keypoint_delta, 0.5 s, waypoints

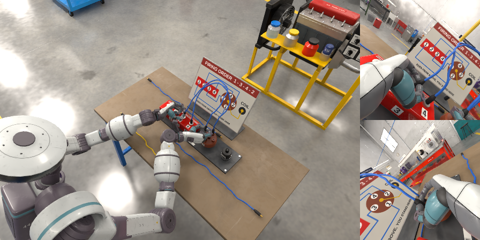R 157 1250 913, 62 28 74, 77 -1 -64, 1, tips 27 42 133, 30 71 135, 9 56 79. L 33 1262 1032, 92 32 -20, -22 1 -98, 1, tips 24 -42 133, 27 -71 135, 9 -56 79. Base. Camera 1369, 0 79 62, 100 0 0

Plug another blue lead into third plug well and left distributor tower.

R502509497503502497496502502t503516492i500485491m500500499 L503506500501501504499501495t502485493i503516490m500500501 B500500500
